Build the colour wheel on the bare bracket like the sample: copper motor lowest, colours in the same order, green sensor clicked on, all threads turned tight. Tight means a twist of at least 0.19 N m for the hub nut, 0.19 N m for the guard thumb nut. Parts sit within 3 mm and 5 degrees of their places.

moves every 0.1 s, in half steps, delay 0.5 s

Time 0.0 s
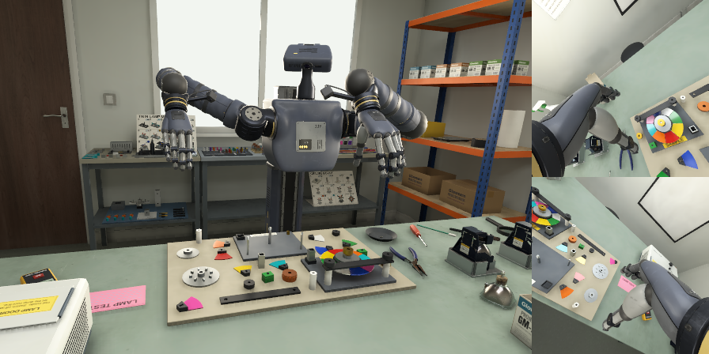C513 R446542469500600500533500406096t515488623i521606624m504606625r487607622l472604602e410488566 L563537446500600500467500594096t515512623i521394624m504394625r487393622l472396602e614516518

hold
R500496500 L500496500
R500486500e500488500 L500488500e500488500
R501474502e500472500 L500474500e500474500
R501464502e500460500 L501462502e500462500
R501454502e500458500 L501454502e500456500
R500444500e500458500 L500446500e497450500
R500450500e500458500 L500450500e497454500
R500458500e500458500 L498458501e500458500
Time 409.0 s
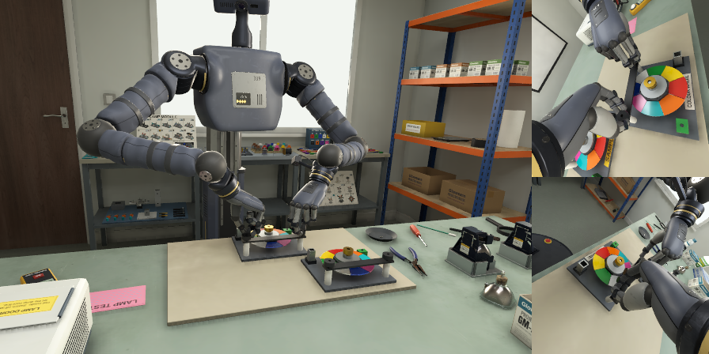C513 R489587458500600501585500553000t526547619i522558623m506562625r490543556l478541551e394528459 L527587469500600500562500578016t516468624i523437625m506436625r490457556l478458551e581543555

Rm499489495
R500500497500500500500
Rt493509496
hold
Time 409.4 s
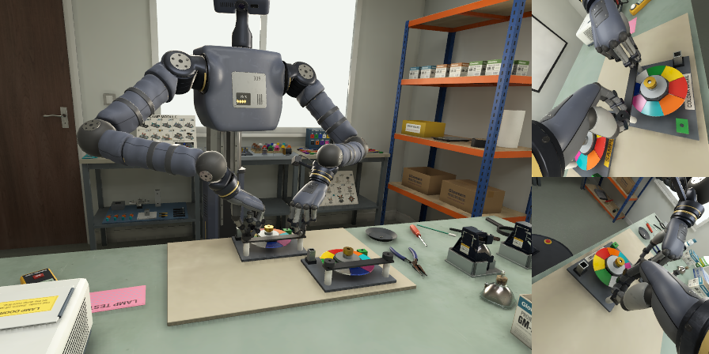C513 R489587459500600502585499553000t524547620i523557624m506559625r490543556l478541551e394528459 L527587469500600500562500578016t516468624i523437625m506436625r490457556l478458551e581543555

R499502496t494508496
Lt493484494i499507498m500508497
Rt494502498i500498499m500494497r500500501 Lt496493498i500503499m500504499
Rt492488502i501507501m501504499r500497503l500500503 Lt500501500i500499500m500499500
Rt492475504i501515502m501513500r500496506l501497505 Lt500502500i500498500m500498500
Rt492471505i501516502m501515501r500498506l500498505 Lt499503500i500497500m500497500
Rt491470504m500512501 Lt499503500i500496500m500496500
Rt491476502i500504500m500505500r500500502l500500502 Lt498509500i500492500m500493500r500501502l500501501
Rt497494500m500501500r500500502 Li500494500r500502506l500501503
Rt501503500r500500502l501500502 Lm501496500r500501504
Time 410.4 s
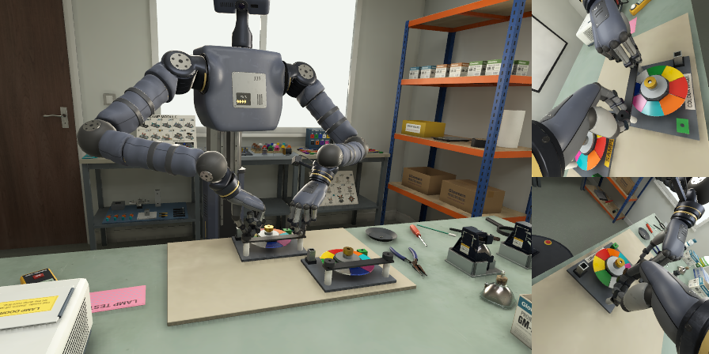C513 R489587460500600502585499553005t522543620i523564625m506562624r490540559l478541554e394528459 L527587468500600500563500578019t518470624i523436625m505435625r490457556l478458551e581543555

Rt502507500i500499500r500500502 Li500498500r501503504l501502506
Rr500500502l500500502 Lr501502504
Rl500500501 Ll500500503
Lr500500502l500500502
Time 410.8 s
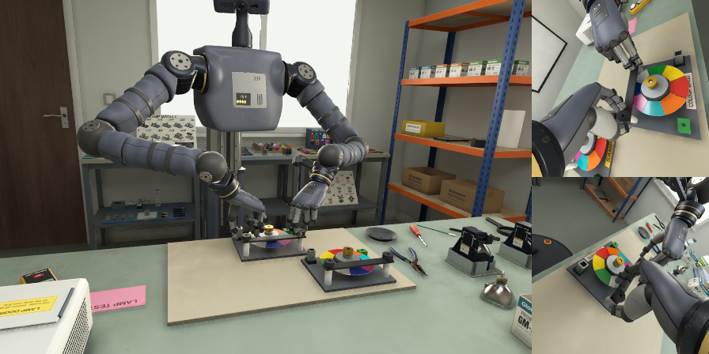C513 R489588458500600502585499553046t513513624i524574626m506574625r490540563l478539557e394528459 L527587468500600500563500578033t516477624i524429625m506428625r490458558l478459552e581543555

Lr500500502l500500502
Lr499499502
hold
hold
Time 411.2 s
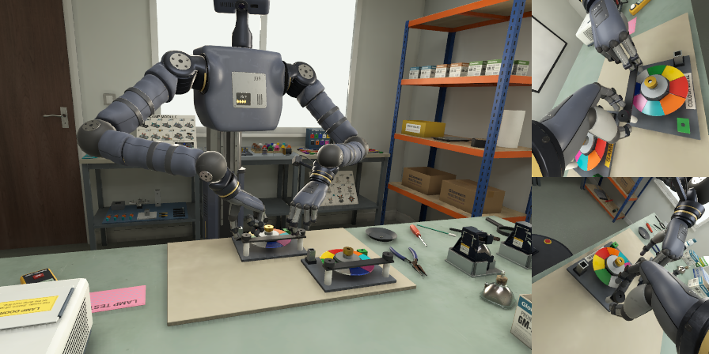C513 R489588459500600502585499553039t515520624i524573626m506574625r490540566l478539559e394528459 L527587468500600500563500578037t516479624i524427625m506427625r491461563l478461558e581543555

R500500493
R499498486497502500500t500504500i500496500m500496500 Lt499497500i500503500m500504500
R499498488m500495500 Lt499496500
R499500496t500504500 Li500504500
Rt500503499i500497499 Lt500499500i500499500m500501500
Rt501510498i499494498m500496498r500501498l500500498 Lt501492499i500503500m500504499r500500499l501500499
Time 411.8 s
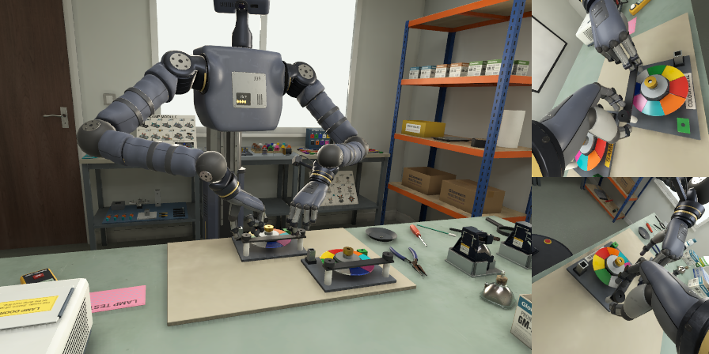C513 R489588459500600501585499553039t515520624i524573626m506574625r490540566l479539559e394528459 L527587468500600500563500578037t516480624i524427625m506427625r490460566l478461560e581543555

Rt500501500i500498500m500499500r500501500l501500500 Lt500498500i500500501m500501500r501500500l501500500
Rt501507499i500496500m500496499r500500499l500500499 Lt501491498i500505499m500505498r500500498l501500498
Rt499496501i501503501m500502501r500500501l500500501 Lt500503501i500500501m500498501r500500501l500500501
Ri500503500l500500501
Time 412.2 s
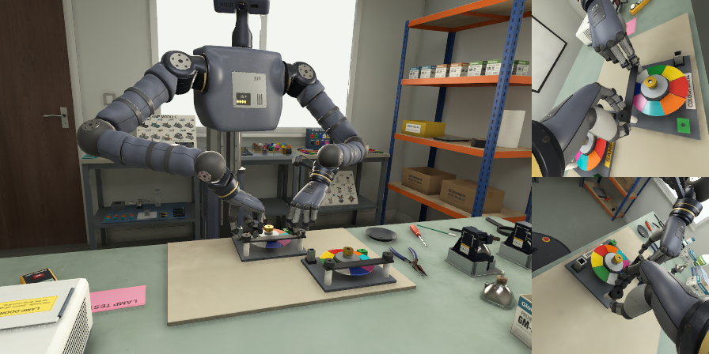C513 R489587457500600500585500553031t515523624i524569626m506569625r490540566l479539559e394527459 L527587468500600500563500578031t515476624i524430625m506431625r490460566l478461560e581543555

Rt499495501 Lt499505501l500500501
Rt500498501 Lt500502500
Li500500499
hold
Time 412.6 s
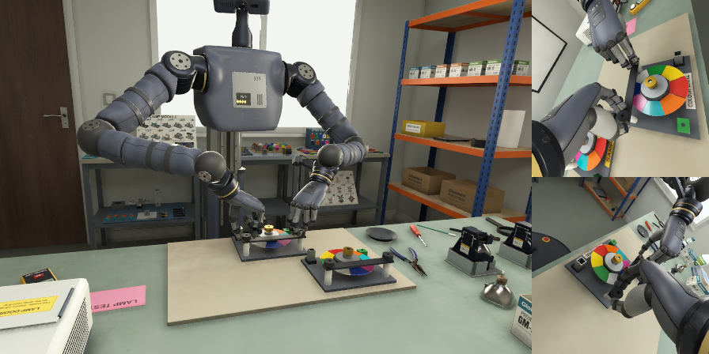C513 R489587457500600500585500553022t516529623i524565625m506566625r490540565l479539559e394527459 L527587468500600500563500578023t515471623i524432625m506434624r490460565l479461559e581543555

hold
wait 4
R500500500498466501500t500501500i500499500m500499500 L498500501500456500500t500498500m500502499
R500500500498430501500 L498500501500412500500t500499500m500502500
R503498500500414500500 L498500501500390500500t500496500i500504500m500505500
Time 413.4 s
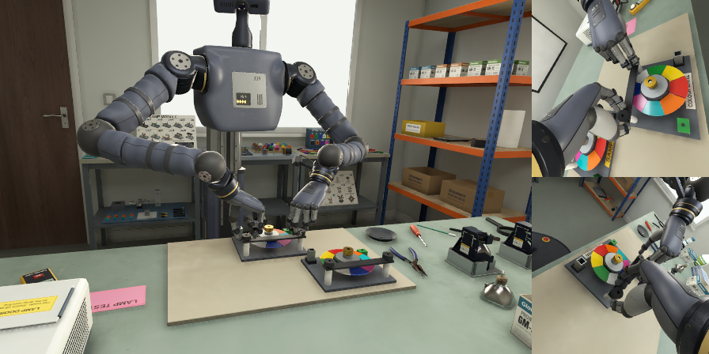C513 R489587457500600500585500553029t515525625i524569625m506569625r490541566l479539560e394527459 L527587468500600500563500578029t515475624i524431625m506431626r490460566l479461560e581543555

R501500502500410500500 L500498500499386498500t500496500
R500500500500408500500 L500498500499420498500m500505500
R500500500500408500500t500504500i500498500m500498500 L500498500499466498500t500496500i500504500m500500499
R502500499501408502500t500506500i500496500m500495500 Lt500496500i500504500m500500499
R503500500500410503500t500506500i500496500 Lt500501500
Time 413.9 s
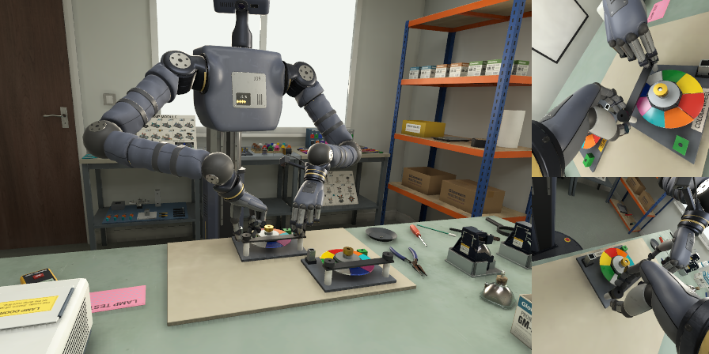C513 R489588456500600499563500578027t515526625i524568625m506568625r490541566l479539560e400528456 L527587468500600501526499596027t515474624i524431625m506433625r490460566l479461560e576548559

R503498500498440501500t500501499i500496500m500495500 Lt500498500i500501500m500502500
R501500502500476500500t499500499i500496500m500501500 Lt500490497i499504498m499506498r500500498l500500498
Rt499506498i500499499m500498499 Lt501481494i499508497m499510497r500500497
Rt501515497i499496499m500495498r500500498l500500498 Lt501478493i498510497m499510496l501500497
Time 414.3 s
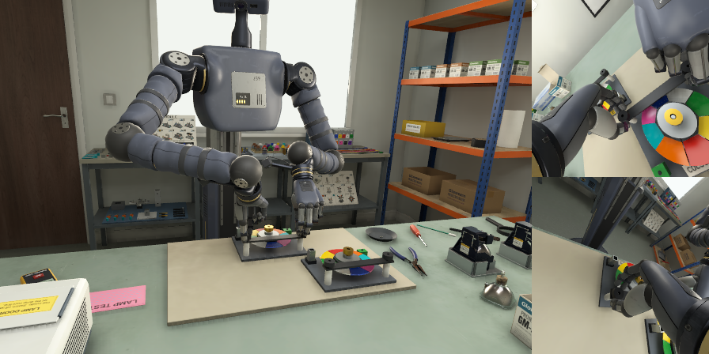C513 R489588456501600500491500600023t515528625i524566625m506566625r490541566l479539560e420528450 L527587468500600500480500598020t515471625i524436625m507435625r490460566l479461560e561557561

Rt502519495i499495498m500492497r500500497l501500497 Lm500510496r500500497
Rt502519495i499494498 Lt501480493m500510496r500500497l501499497
Rt502520494i499492498m499491497r500500497l501501497 L500500500500502500500
R498500501500522500500t503522493i499491497m499490496r500500497e483496498 L500500500500522500500r500500497l500500498
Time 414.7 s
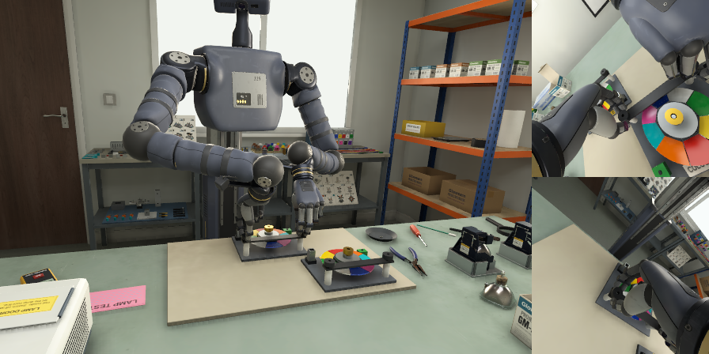C513 R489588457500600500464500593021t516528625i524563626m506564626r490541566l479539560e427527449 L527587468500600500480500598018t516470624i524437625m506436625r490460565l479461559e561557560

R498500501500550500500t503523492l500500498 L503500500500548500500l500500498
R498500501500564500500r500500497l500500498 L503500500500564500500t500480493i499510497r500499497l500500498
R500498503500566500500t506523492l500500498 L500500500500566500500
R500500500500500500500 L500500500500500500500t494480493m500507497r500499498l500499498
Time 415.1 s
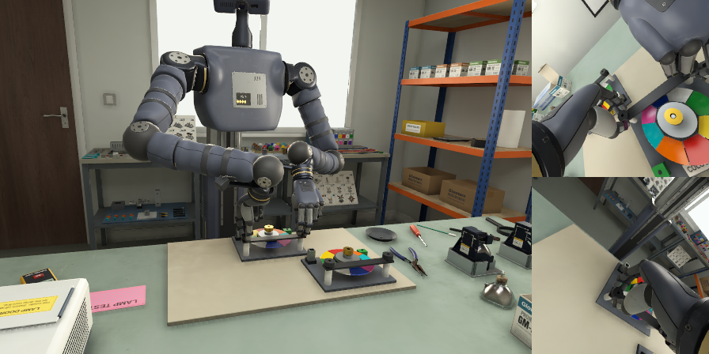C513 R489588456500600500464500593018t515530625i524563625m507563625r490540563l479539557e427527449 L527587468500600500480500598017t516469624i523437625m506436625r490460562l479460556e561557560

Rt510522492m499488495r499501498l500501498
hold
Lt494480493r499499499l500499499
Rt504521493r500501498l500501499
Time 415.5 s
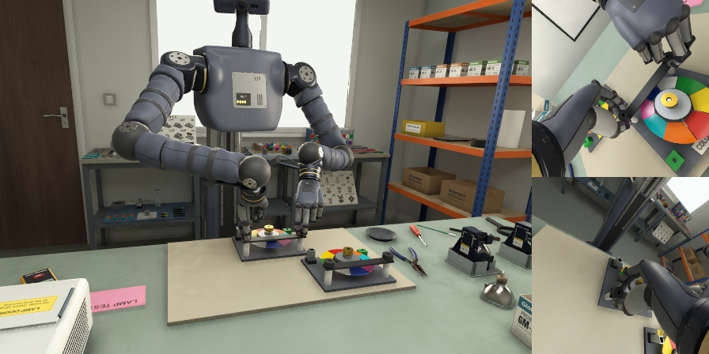C513 R489588456500600500499500600017t511531624i524562624m506564625r491540560l479540554e420527450 L527587468501600500515500599016t521469624i523436625m506438624r490460559l479460553e570553560

hold
R501500502500514500500 L500500500500514500500t493480493r500498499
R502500503500534500500 L500500500498534501500
R502498503500548500500 L498500501500548503500
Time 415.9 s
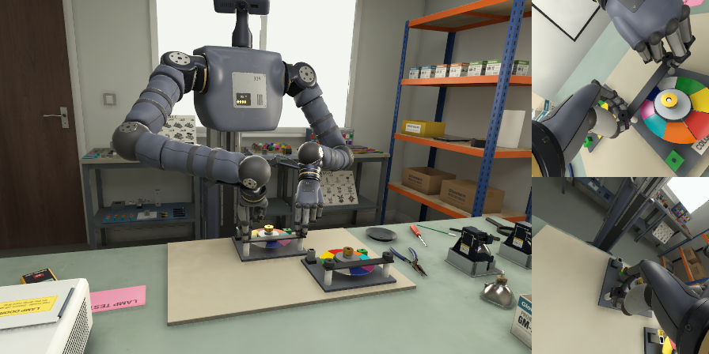C513 R489588456500600500493500600016t517532624i524562624m506564625r490541557l478541552e420527450 L527587468501600500509500600016t519469624i524437625m506438625r490459557l478459552e570553560

R504498502500552500500 L498500501501552502500
R504498502502538499500 L500500500500540500500t492480492
R506498501500518497500 L500500500
Rt509522492i498495498m500486494r500501500
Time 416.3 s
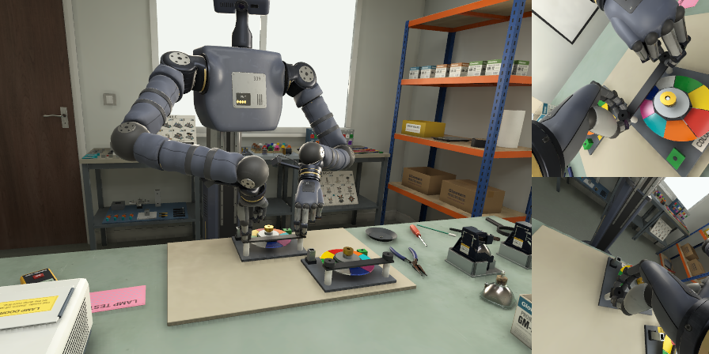C513 R489588456500600500504500600016t515531624i524561624m506564625r490542556l478542551e418528450 L527587468501600500520500598017t519469624i524437625m506438625r490457556l478458551e573551560

hold
hold
R504498502500514500500 L498500501501516502500
R503498500500536500500 L498500501501536502500
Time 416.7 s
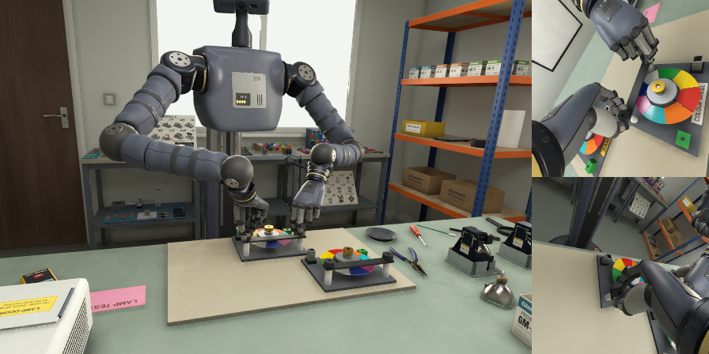C513 R489588457500600501529500596016t513531624i524560624m506565625r490542556l478542551e411529452 L527587468501600500545500589016t516469624i524436625m505438625r490457556l478458551e578546558

R503498500499550498500t510522492e458496511 L498500501500548500500
R503498500499552498500 L497500502500552500500
R503498500499540498500t513522492m498486494 L497500502500540500500t496481493i498512496m501506498
L497500502501520502500
Rt516523492
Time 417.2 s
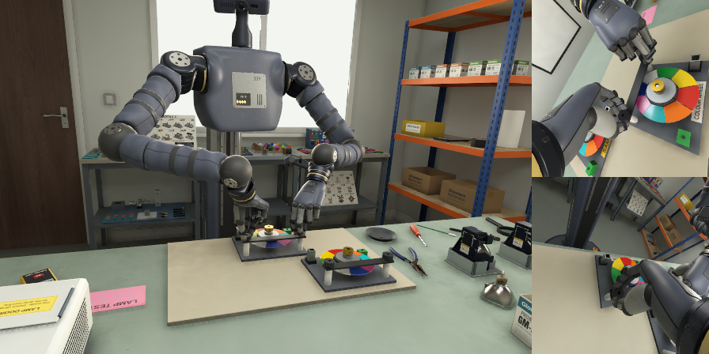C513 R489588457499600500537500593016t513531624i524560624m507565625r490543556l478542551e408529453 L527587468500600500552500585016t515468624i524436625m505439624r490457556l478458551e581544556

R501498502500502500500
Ri498491498m500490496
L495500504500516500500
L495500504500536500500
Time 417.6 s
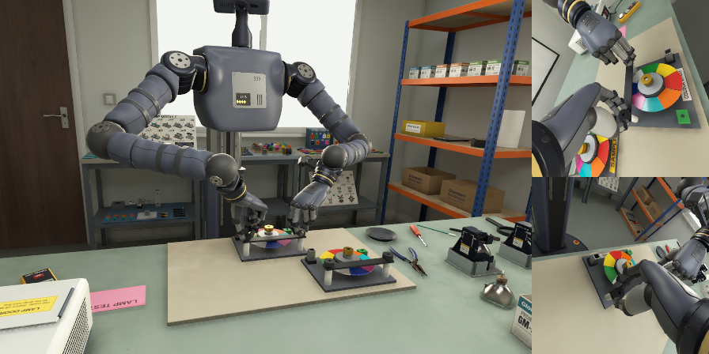C513 R488588457500600500562500579016t510531624i524561624m507565625r490543556l478542551e402528455 L527587468501600499574500567016t516468624i524436626m505439624r490457556l478458551e583540553

L495500504502548499500t493481493i497514495m501504498
L496500505502552499500
L495500506501542502500
R498498504500502500500 Lt498483494i498516495m501504499
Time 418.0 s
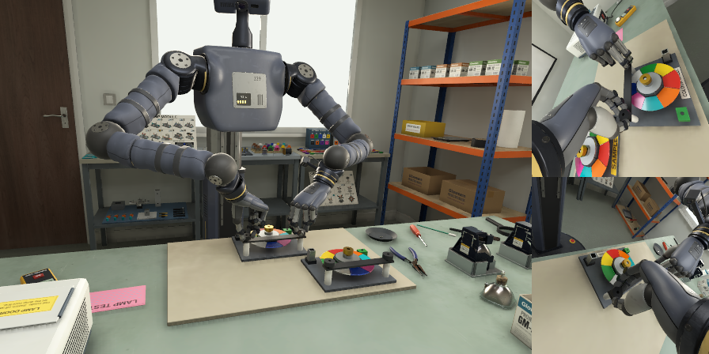C513 R489588456500600500564500577016t513531624i524563625m506562625r490543556l478542551e402528455 L528587468500600500576500566016t516468624i524436626m505439624r490457556l478458551e583540552

Ri498490496m499489495 Lt502484495i498516495
L496498511502504499500
Lt503483495i498517495
L496500511
